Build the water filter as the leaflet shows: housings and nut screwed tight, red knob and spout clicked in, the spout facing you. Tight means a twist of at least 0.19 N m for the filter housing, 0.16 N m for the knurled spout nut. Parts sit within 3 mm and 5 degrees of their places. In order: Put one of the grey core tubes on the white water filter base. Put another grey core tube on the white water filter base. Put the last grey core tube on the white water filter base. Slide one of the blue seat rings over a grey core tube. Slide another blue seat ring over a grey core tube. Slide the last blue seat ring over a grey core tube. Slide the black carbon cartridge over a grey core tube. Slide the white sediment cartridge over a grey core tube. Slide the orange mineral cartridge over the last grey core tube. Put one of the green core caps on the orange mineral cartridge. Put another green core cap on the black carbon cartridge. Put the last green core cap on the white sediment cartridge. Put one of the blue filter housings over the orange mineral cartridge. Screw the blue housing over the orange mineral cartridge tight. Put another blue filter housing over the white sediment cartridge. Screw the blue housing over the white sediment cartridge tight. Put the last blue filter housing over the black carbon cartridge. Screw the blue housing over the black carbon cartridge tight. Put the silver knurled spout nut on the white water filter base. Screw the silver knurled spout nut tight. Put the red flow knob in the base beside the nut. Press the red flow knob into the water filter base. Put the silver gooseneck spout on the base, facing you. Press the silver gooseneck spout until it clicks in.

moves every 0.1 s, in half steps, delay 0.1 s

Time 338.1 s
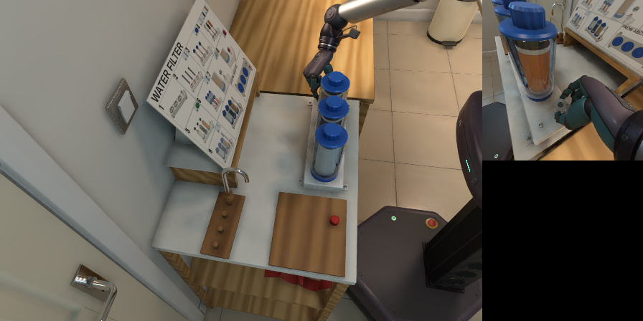C555 R549700450525588461417499444018t513525624i516570626m507545563r490543556l478541551e620607449

R495498491502400499500t504517497i501483496m500499509r500498508l501498507
R497498491502404499500t504528492i503472491m500500504r500499503l501499503
R497498492500426500500t503530490i504473490m500500497r500500497l501500498
R500496494499450498500t500529490r500500497
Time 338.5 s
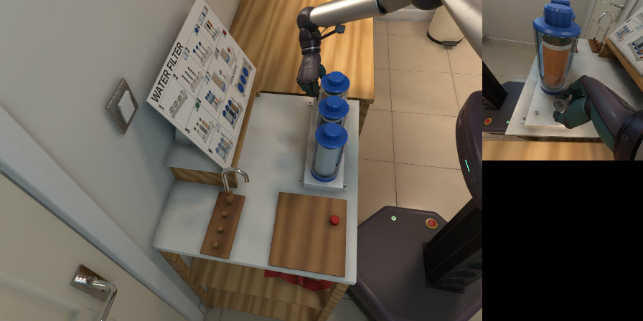C555 R549701450542589481459500409014t517526624i515566625m507544570r490541563l479540557e602613445

R503496497499474498500m500500497r500500497l500501498
Rt497529489m500500497r500500497l500500498
Rt497529489m500500497l500500498
Rm500500497r500501498l500501498
